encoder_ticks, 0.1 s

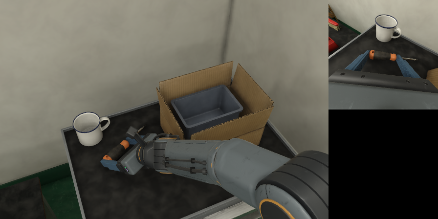R joints -56 45 91 -64 -14 53, 449 740 24, 23 73 -64, 95 -30 1, 101. Torso joints 689. Camera -37 366 858, 62 27 -73, 38 -92 -2
1406,2565,3085,1315,1894,2652,101,689

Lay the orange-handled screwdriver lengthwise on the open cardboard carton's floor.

1406,2566,3084,1315,1894,2652,92,689
